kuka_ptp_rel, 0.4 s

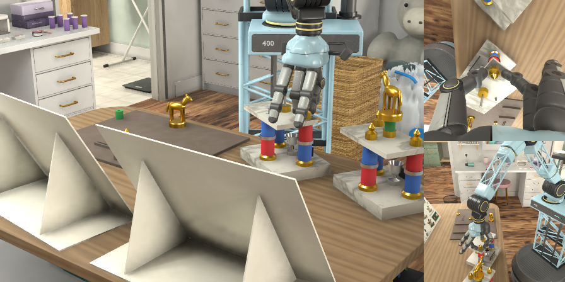R joints 8 37 17 97 -14 48 40, 753 49 169, 0 0 -100, 90 -43 0, 28, tips 0 -26 176, 30 109 170, 0 25 178, -30 112 167. Torso joints 505. Camera 2351 1 659, -94 -10 -34, -10 99 -2

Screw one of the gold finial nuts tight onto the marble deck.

PTP_REL {A1 5.26, A2 1.60, A3 7.47, A4 -0.23, A5 -5.92, A6 1.31, A7 -25.91}
GRIP(8.3)
SET_thumb({thumb_x 0.0, thumb_y 4.8, thumb_z 0.1})
SET_index({index_x 0.0, index_y 3.8, index_z -3.7})
SET_middle({middle_x 0.0, middle_y -4.6, middle_z 0.4})
SET_ring({ring_x 0.0, ring_y 4.5, ring_z -3.8})
